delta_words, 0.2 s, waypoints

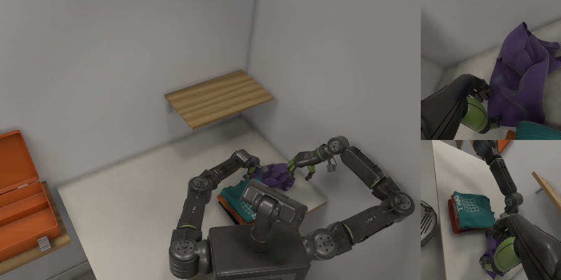R 424 1206 1042, 1 100 0, -98 1 21, 46, tips 14 17 125, 21 77 125, 4 77 125, -13 78 122, -28 80 109. L 263 1408 1224, 1 100 0, -50 0 -87, 42, tips 15 -18 125, 21 -76 126, 4 -76 125, -13 -76 122, -27 -78 110. Base. Camera 1429, 3 70 72, 100 -5 0

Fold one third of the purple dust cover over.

R right 0 tipaway 0t500500500i500499500m500499500r500500500l500499500 L right 0 open 1t500501500i500499500m500500500r500499500l500500500 B500500500
